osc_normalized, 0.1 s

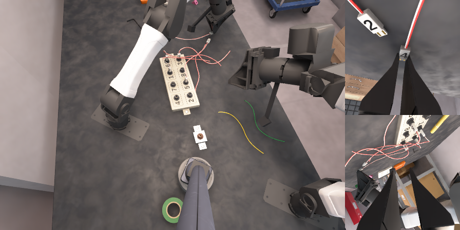R 274 4 138, 28 78 -57, -78 52 34, 20. L 598 161 14, 33 -27 -91, 63 77 0, 10. Camera -105 25 593, 40 19 -90, 43 -90 0

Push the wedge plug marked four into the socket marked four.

[0.049, 0.016, 0.006, -0.040, -0.056, 0.012, 0.47, 0.000, 0.000, 0.000, 0.000, -0.003, 0.001, 1.00]
